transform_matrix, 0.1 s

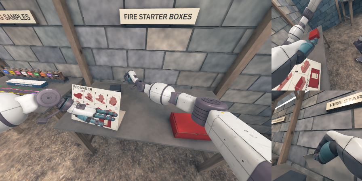R 978 187 1000, 51 70 -50, 61 11 79, 0, tips 22 47 152, 25 64 154, 9 55 81. L 473 278 973, 3 -10 -99, -24 97 -10, 35, tips 73 -128 92, 37 -177 120, 6 -189 126. Base. Camera 201 8 1457, 78 7 -62, 10 -100 0
right matrix: -0.606 0.607 0.514 0.978 0.705 0.111 0.700 0.187 0.368 0.787 -0.495 1.000; gripper: 0.000; thumb: 0.022 0.047 0.152; index: 0.025 0.064 0.154; middle: 0.009 0.055 0.081
left matrix: -0.970 -0.240 0.027 0.473 -0.241 0.966 -0.097 0.278 -0.003 -0.100 -0.995 0.973; gripper: 0.035; thumb: 0.073 -0.128 0.092; index: 0.037 -0.177 0.120; middle: 0.006 -0.189 0.126
base: 0.000 0.000 0.000

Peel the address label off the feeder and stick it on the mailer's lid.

right matrix: -0.602 0.608 0.518 0.973 0.707 0.104 0.700 0.179 0.371 0.787 -0.493 1.000; thumb: 0.023 0.050 0.151; index: 0.026 0.061 0.153
left matrix: -0.971 -0.240 0.027 0.473 -0.241 0.966 -0.097 0.278 -0.003 -0.100 -0.995 0.973; thumb: 0.072 -0.128 0.091; index: 0.037 -0.176 0.120; middle: 0.007 -0.190 0.125
